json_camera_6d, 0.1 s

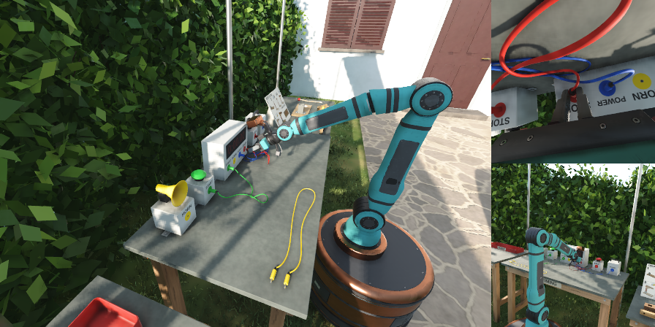R 30 -78 1225, -75 36 55, -36 48 -80, 13. Camera 618, 1 -86 -51
{"arm": {"position": [0.030, -0.078, 1.225], "rotation": [0.549, 0.803, 0.231, -0.359, 0.476, -0.803], "gripper": 0.013}}

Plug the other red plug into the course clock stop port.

{"arm": {"position": [0.016, -0.081, 1.229], "rotation": [0.546, 0.804, 0.235, -0.358, 0.477, -0.802], "gripper": 0.000}}
